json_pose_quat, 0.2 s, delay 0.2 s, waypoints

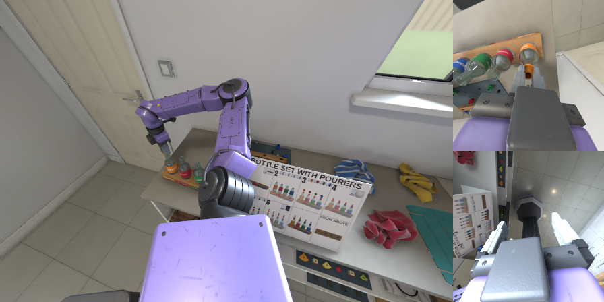R 483 -73 433, 0 0 -100, 0 -100 0, 94. L -187 604 190, 0 0 -100, -65 76 0, 17. Base. Head 85 46. Camera 57 81 704, 6 69 -72, 100 -9 0
{"right": {"position": [0.483, -0.073, 0.433], "rotation": [0.000, -1.000, 0.001, 0.000], "gripper": 0.094}, "left": {"position": [-0.187, 0.604, 0.190], "rotation": [0.001, -0.345, 0.938, -0.002], "gripper": 0.017}, "base": [0.000, 0.000, 0.000], "head": [1.483, 0.798]}

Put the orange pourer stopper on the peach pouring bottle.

{"left": {"position": [-0.187, 0.604, 0.177], "gripper": 0.000}, "head": [1.481, 0.798]}
